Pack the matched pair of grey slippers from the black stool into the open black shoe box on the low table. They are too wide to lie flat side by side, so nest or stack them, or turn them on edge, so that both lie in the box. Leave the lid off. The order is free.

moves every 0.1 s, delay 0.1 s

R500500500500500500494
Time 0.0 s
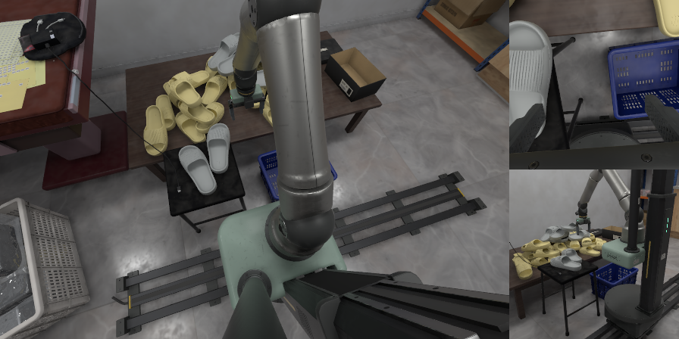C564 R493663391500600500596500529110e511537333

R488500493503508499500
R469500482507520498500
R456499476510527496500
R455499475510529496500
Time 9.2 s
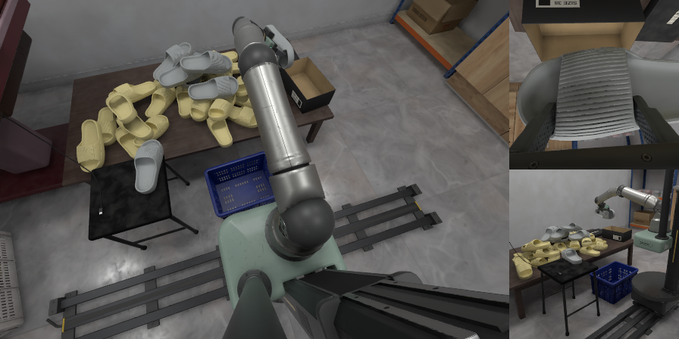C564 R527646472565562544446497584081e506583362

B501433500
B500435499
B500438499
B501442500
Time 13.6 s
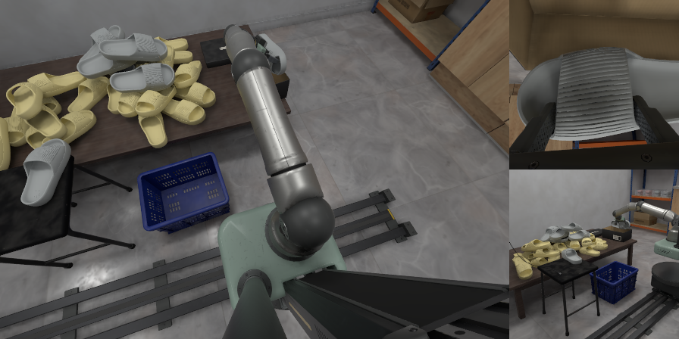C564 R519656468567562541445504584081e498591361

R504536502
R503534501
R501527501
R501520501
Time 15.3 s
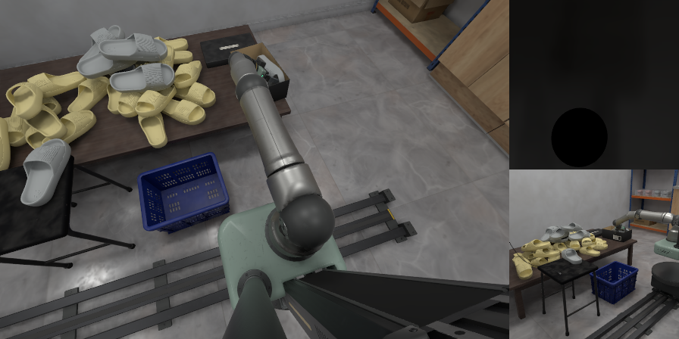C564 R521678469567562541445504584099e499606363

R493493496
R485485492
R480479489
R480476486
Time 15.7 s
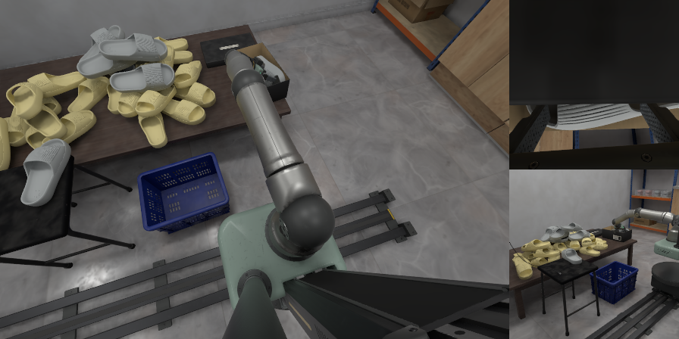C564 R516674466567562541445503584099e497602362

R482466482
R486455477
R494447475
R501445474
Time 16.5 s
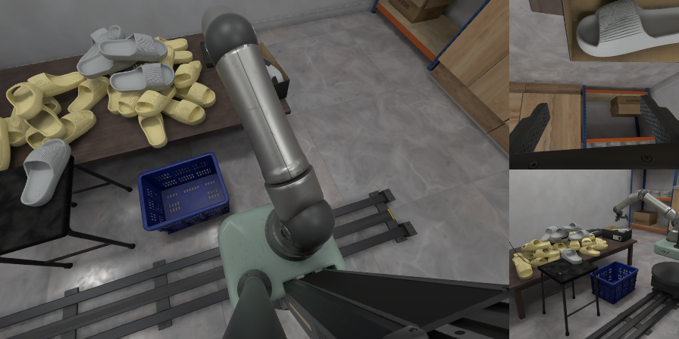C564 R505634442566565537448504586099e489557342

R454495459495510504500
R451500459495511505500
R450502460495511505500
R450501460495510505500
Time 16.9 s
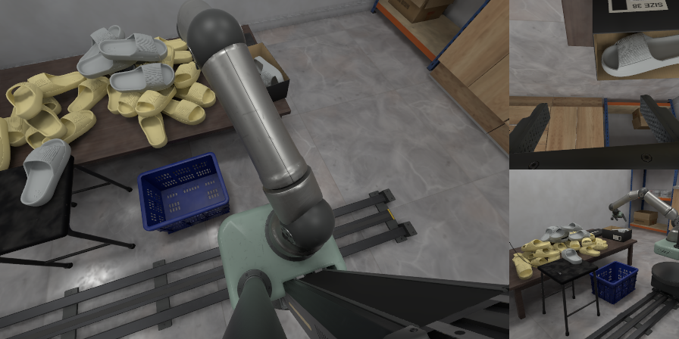C564 R484632423566571523461506592099e482555336

R449503460495510506500
R449502460495511506500
R449502460495511506500
R449502460496510506500
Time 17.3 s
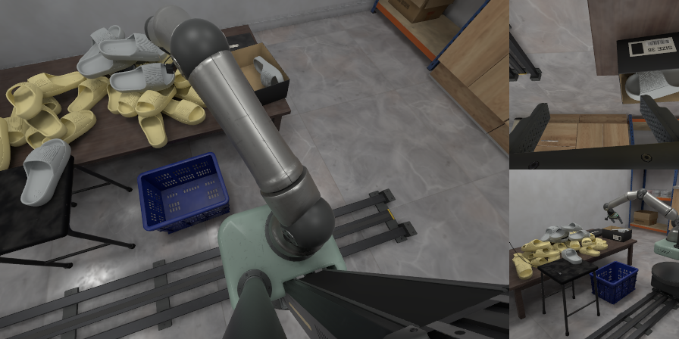C564 R465633408563577510474510596099e478556333

R448502460496510506500
R448502460496510506500
R450503461496509506500
R450506461497508505500
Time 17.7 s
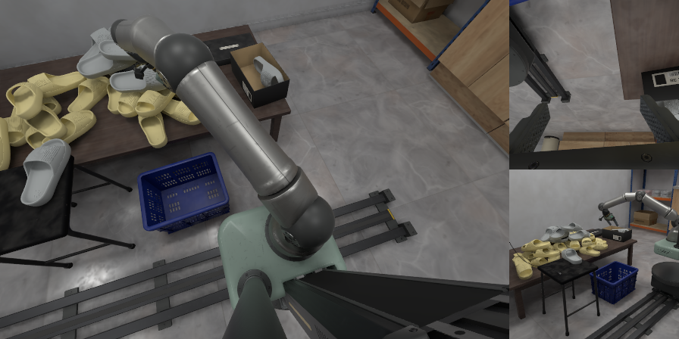C564 R440634388555584495488514598099e469561329

R450509462498506504500
R455512465
R473509479499501501500
hold
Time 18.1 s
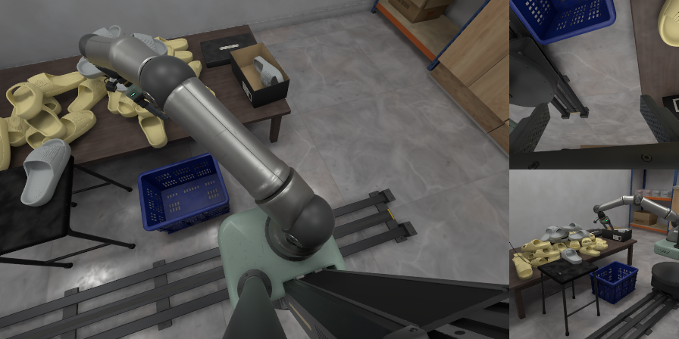C564 R422638374552585491493515599099e461568325

R500500501
hold
R500500500
B500504500
B499511500
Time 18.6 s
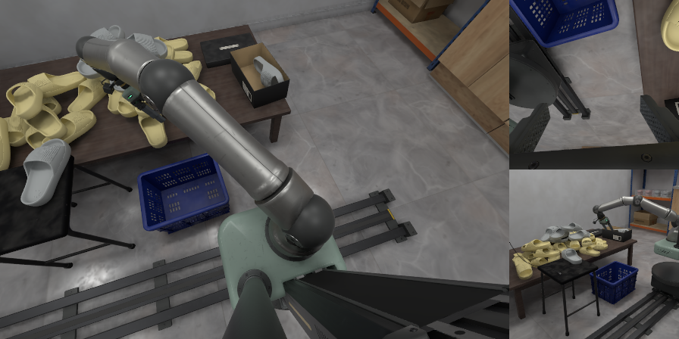C564 R422638374551585490493515599099e460568325

B499520500
B500528501
B500536501
B500543501
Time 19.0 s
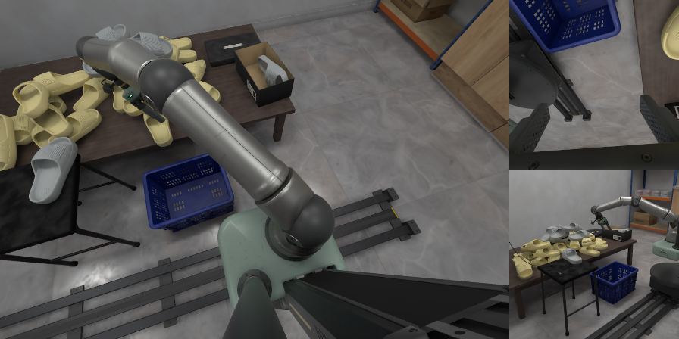C564 R422638374551585490493515599099e461568325

B500549500
B499555501
B499560501
B500563501
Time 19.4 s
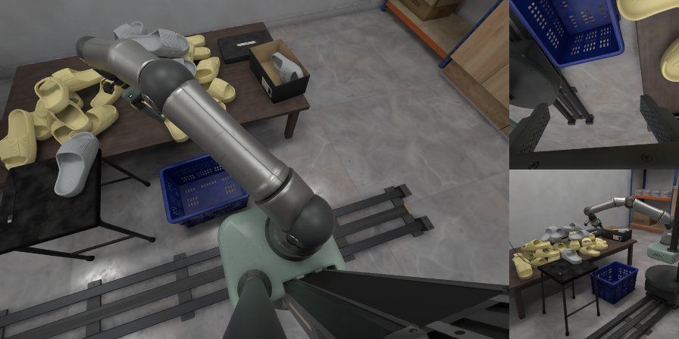C564 R422638374551585490493515599099e457568324

B500566501
B500568501
B499569501
B499569501
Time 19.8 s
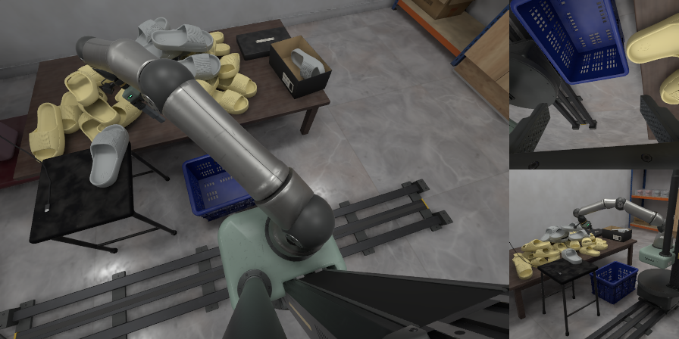C564 R422638374551585490493515599099e461568325

B500568501
B500566501
R500500500 B500563501
B500559501
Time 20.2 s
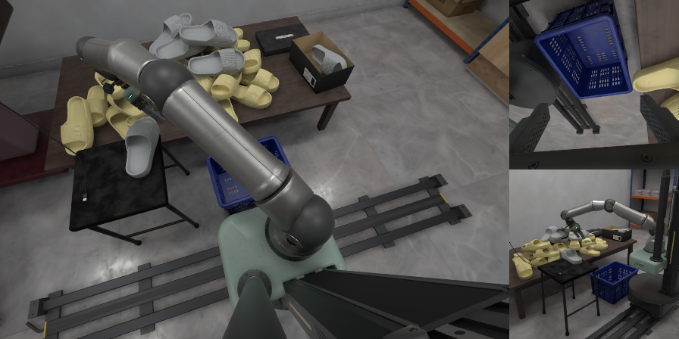C564 R422638374551585490493515599099e461568325

B500554501
B500548501
B500542501
B500535501
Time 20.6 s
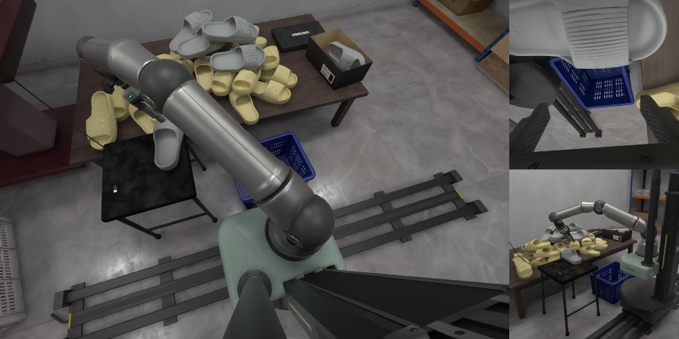C564 R422638374551585490493515599099e459568324

B500528500
B501520500
B500511500
hold
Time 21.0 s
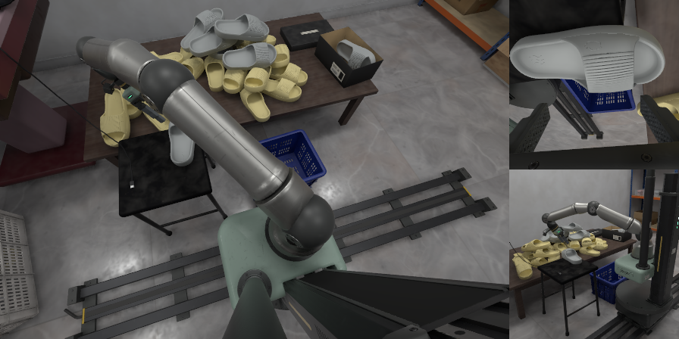C564 R422638374551585490493515599099e461568325

hold
hold
hold
R500518505501501495500
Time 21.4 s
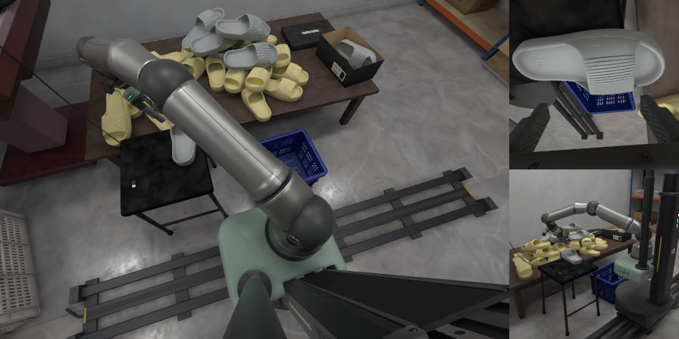C564 R422638374551585490493515599099e461568325

R501536509502501491500
R503542506501500492500
R505535503501500496500
R505529501
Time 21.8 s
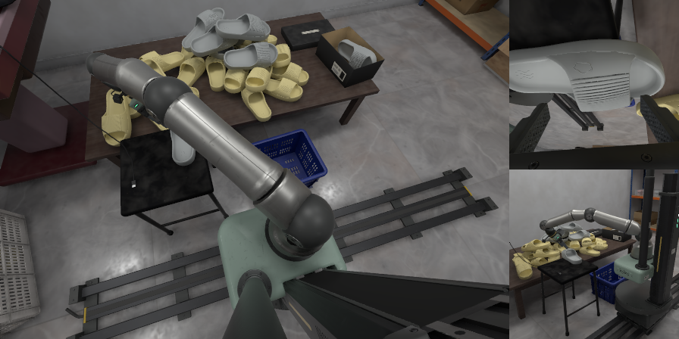C564 R422652376559580491496514599099e456582328

R504522500
R502511500
hold
hold
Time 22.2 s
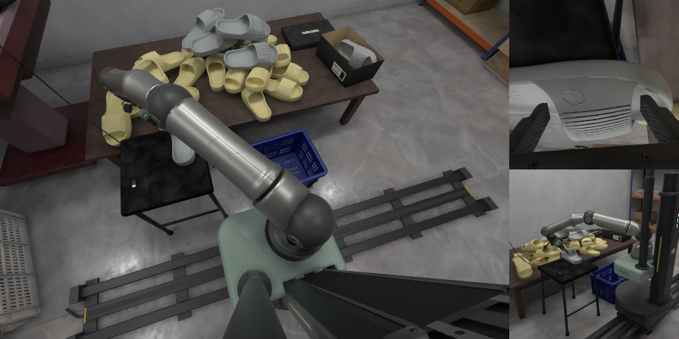C564 R424659376560580491496514599099e456584328

R499500500500500500460
R500500500500500500460
R500500500500500500460
R500500500500500500490
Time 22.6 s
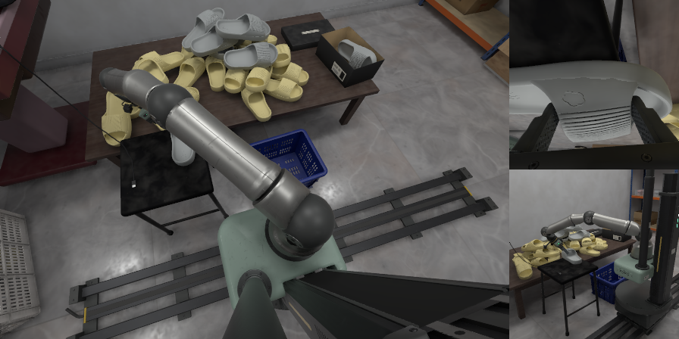C564 R424659377560580491496514599074e456584328

R500500500500500500490
R500500500500500500490
R500498500
R500489500
R500477500500500501500
R499465500499500506500
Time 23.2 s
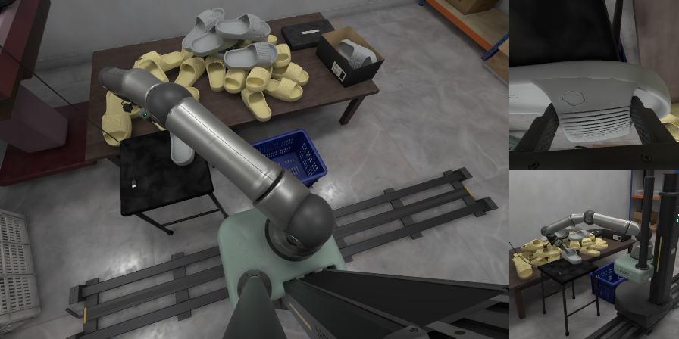C564 R424656376559580491496514599074e457580327

R497458500499500512500
R496450500498501520500
R496445501498502527500
R503446507499508529500
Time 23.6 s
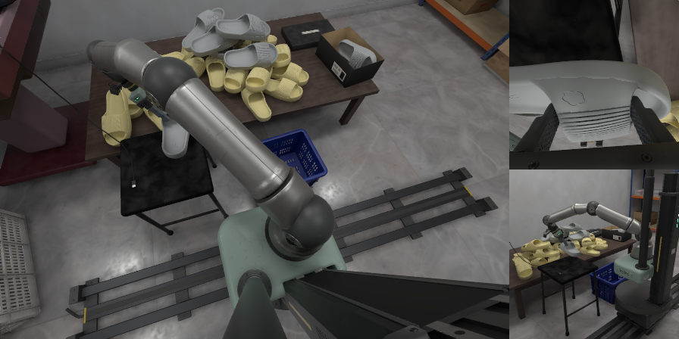C564 R422637377539592489493515599074e470557326

R513454513500516526500
R526470522502525519500
R535486528503531512500
R540495531503533508500
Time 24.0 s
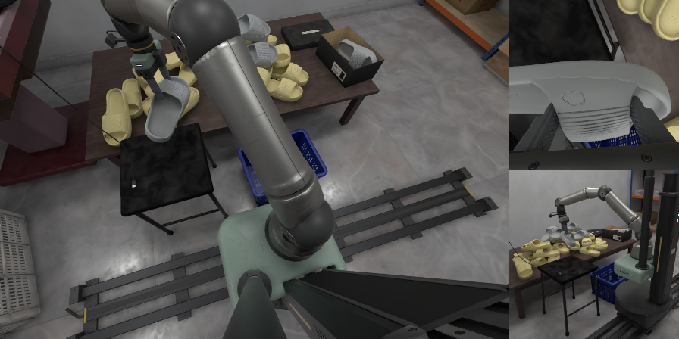C564 R430620384502599487517513598074e489540325

R542496532504534507500
R541496532505534506500
R542496533506534506500
R542496533506534505500
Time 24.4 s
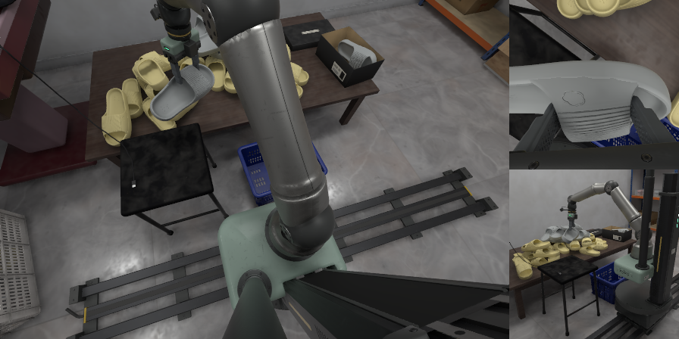C564 R448618398486599497563511577074e500534324

R543495533506534504500
R543495533507533502500
R544495533508533501500
R545496533509534501500e499498496
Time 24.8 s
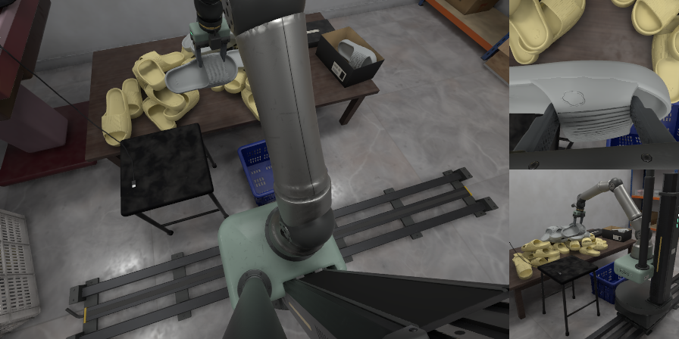C564 R465617411483598513590510542074e504532323

R545495532509534500500
R545496531508534499500
R546495532508534498500
R546495531507534496500
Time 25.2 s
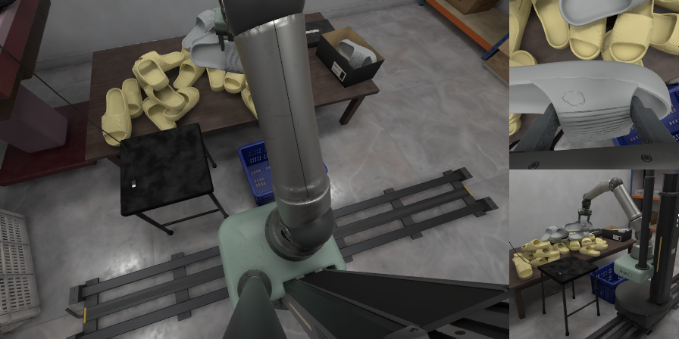C564 R485615426495595531599508491074e503532322

R547495531507534495500
R547496530507533495500
R547496529506534494500
R546495529505534493500
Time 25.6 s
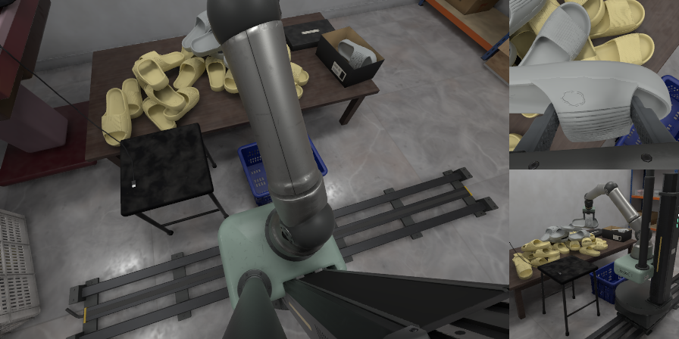C564 R509612441523590537578506438074e495543332

R543496526504531493500
R527498516503519496500
R508499505
R500498500
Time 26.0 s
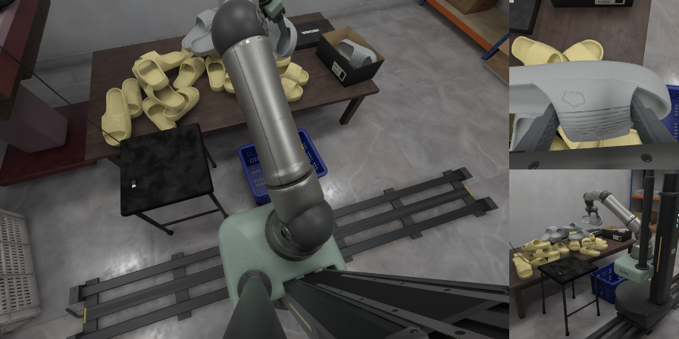C564 R523611450542586529551505414074e494554342

R499500500500500500500
hold
hold
B500499500
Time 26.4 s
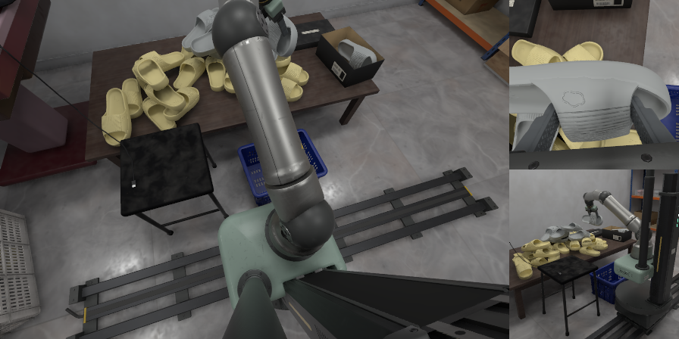C564 R523611450542586529551505414074e494554342

B500495500
B500487500
B500477500
B500468500
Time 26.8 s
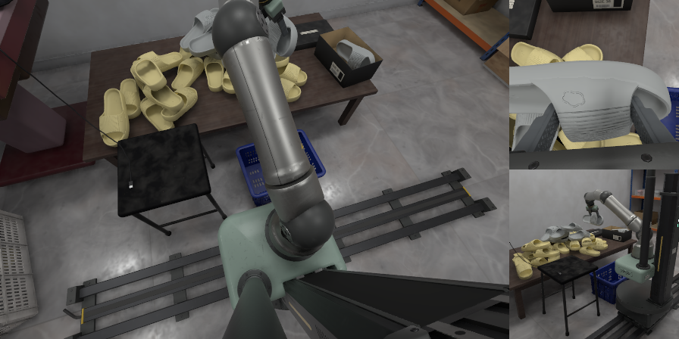C564 R523611450542586529551505414074e494554342

B500460500
B500453500
B500447500
B500442501
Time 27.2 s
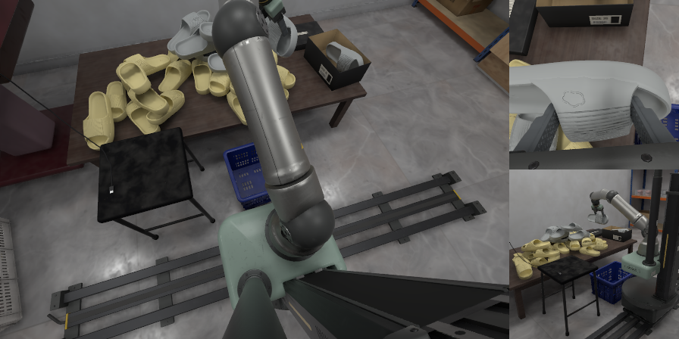C564 R523611450542586529551505414074e492554342

B500437501
B499434500
B499433500
B500432500
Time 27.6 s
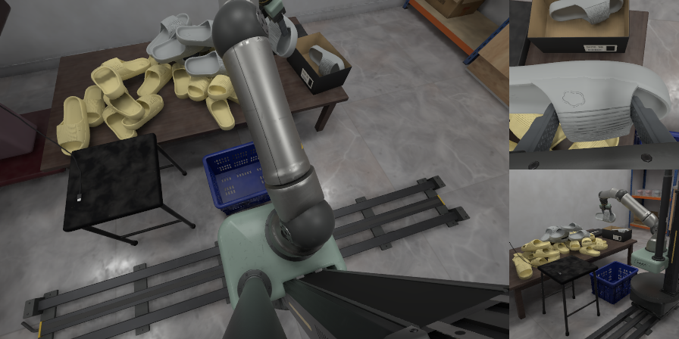C564 R523611450542586529551505414074e491554342

B500433500
B500435500
B500439501
B499443501
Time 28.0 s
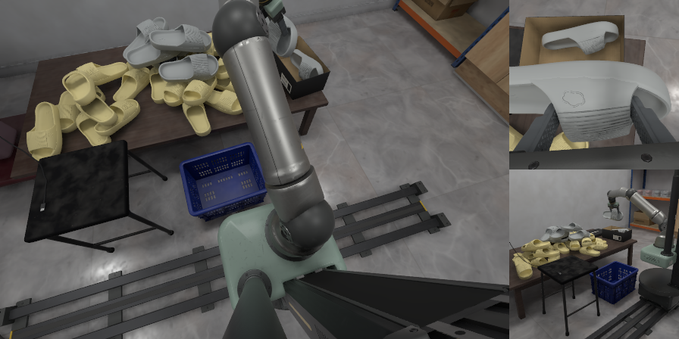C564 R523611450542586529551505414074e491554341

B499449500
B500455500
B500463500
B500471500
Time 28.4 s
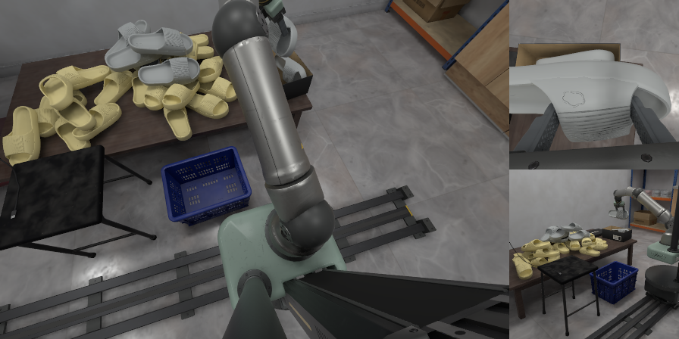C564 R523611450542586529551505414074e492554342

B500480500
B500489500
hold
hold
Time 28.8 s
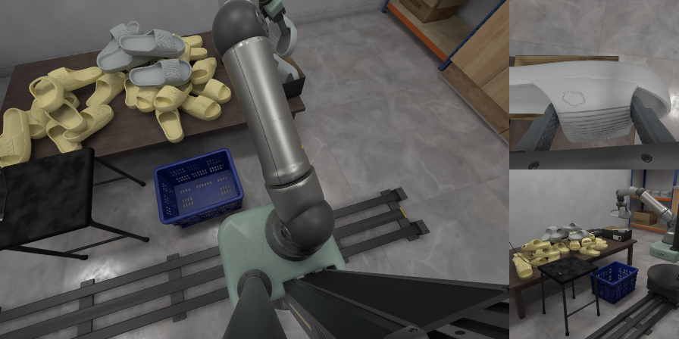C564 R523611450542586529551505414074e494554342

hold
hold
hold
R499521511500500498500
R498543522501499497500
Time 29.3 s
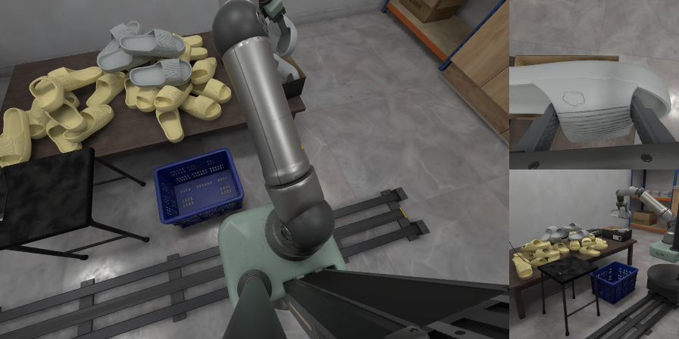C564 R523611451542586530551505414074e494557345

R498554526501499496500
R499550525501499496500
R497552525501499496500
R498547523501499496500
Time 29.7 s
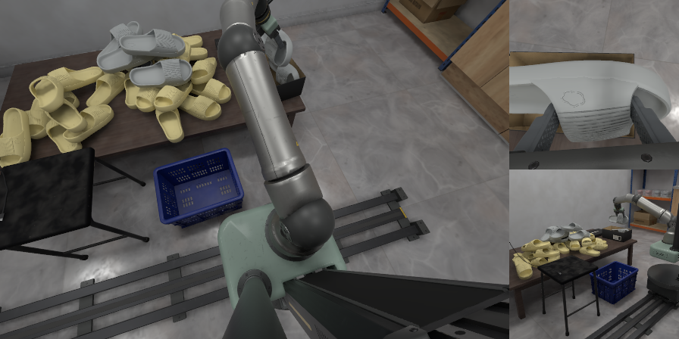C564 R522632460546583530552502415074e494571353

R498529514
R500509505
hold
hold
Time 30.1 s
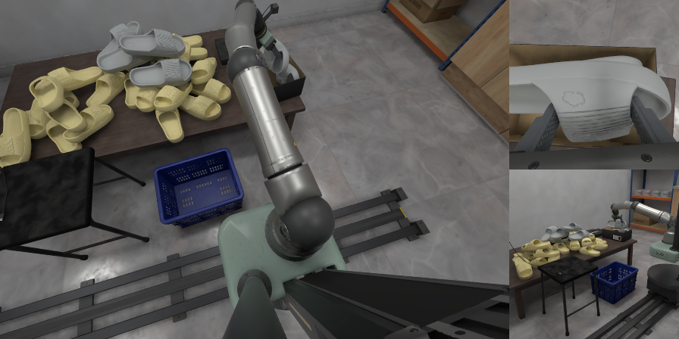C564 R521645467549581531553501415074e496585359

R499516499500500499500
R497533499501501499500
R497541499501501499500
R497538499
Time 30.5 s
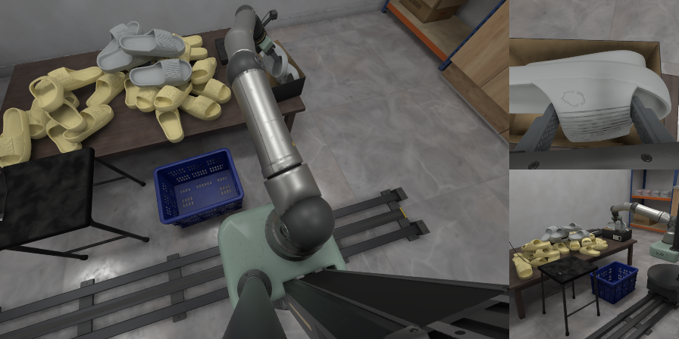C564 R521652466550581531552501415074e495588359

R497537499500500499500
R497533499
R498526499
R499519499
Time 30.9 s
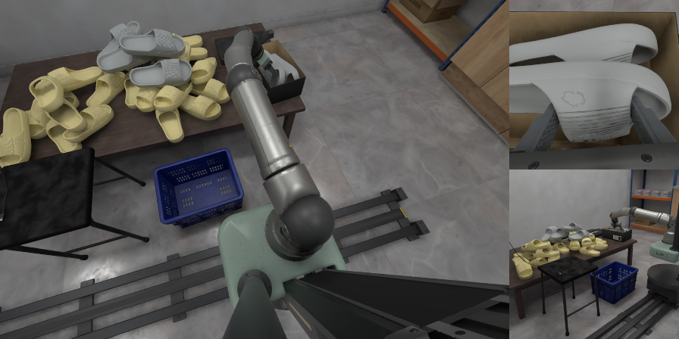C564 R520670466551580531552500415074e493599360

R501514500499500502500
R502511501498500504500
R505505502497500507500
R506501503497500509500
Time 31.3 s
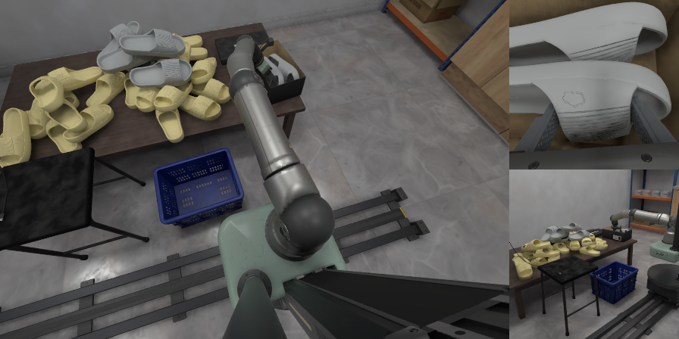C564 R520676466548582530552501415074e495602362

R505499503498501506500
hold
R500500500500500500500
hold
